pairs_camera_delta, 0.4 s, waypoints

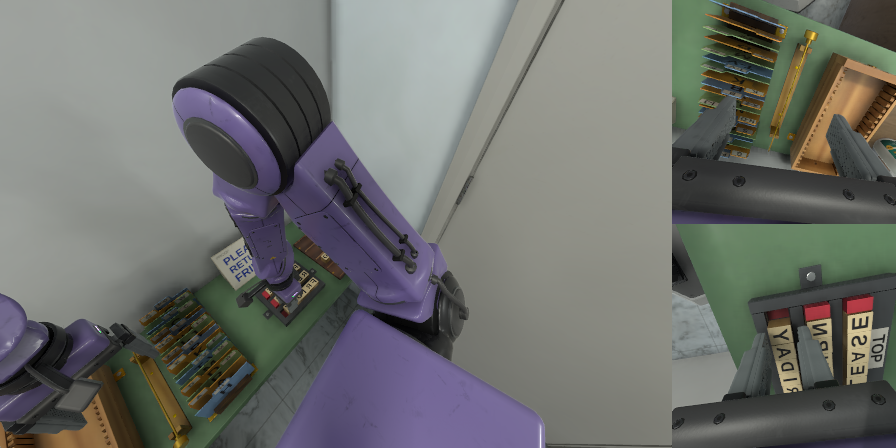R -133 216 619, 0 69 72, -77 -46 44, 30. L -344 245 348, 0 70 72, -53 61 -59, 94. Base. Head -58 46. Camera 633, 0 -70 -72

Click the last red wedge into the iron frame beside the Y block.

R: position x=+76 y=-112 z=+83 rotation rx=+0.2 ry=-5.6 rz=-5.9 | L: position x=+0 y=+0 z=+0 | base forward=+0 left=+0 turn_left=+0.0
